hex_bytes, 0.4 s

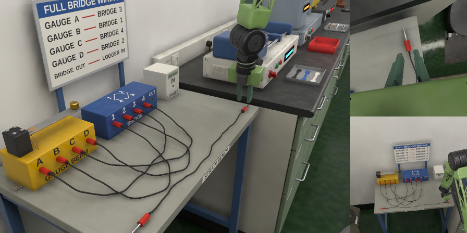R 253 494 1054, 9 99 15, 86 0 -50, 25. Base. Camera 542, 0 47 88, 100 0 0

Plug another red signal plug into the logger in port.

82980884581180D82AC36800800800
